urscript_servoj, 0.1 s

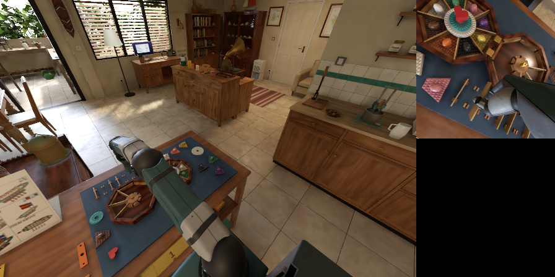R joints -3 64 51 58 -164, 780 8 945, 69 -14 -71, -69 19 -70, 0, tips 36 50 119, 20 47 121, 5 40 64. Torso joints 685. Base. Camera 3 113 1650, 57 -55 -61, -70 -72 0
servoj([-0.0443, 1.1091, 0.8870, 1.0070, -2.8564])
rq_move(255)
set_thumb([0.036, 0.050, 0.119])
set_index([0.020, 0.047, 0.121])
set_middle([0.005, 0.040, 0.064])
set_torso([0.685])
set_base([0.000, 0.000, 0.0000])

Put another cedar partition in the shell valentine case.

servoj([-0.0928, 0.9305, 1.2091, 0.8697, -2.7127])
set_thumb([0.033, 0.053, 0.119])
set_index([0.020, 0.045, 0.120])
set_base([0.000, 0.000, 0.0004])
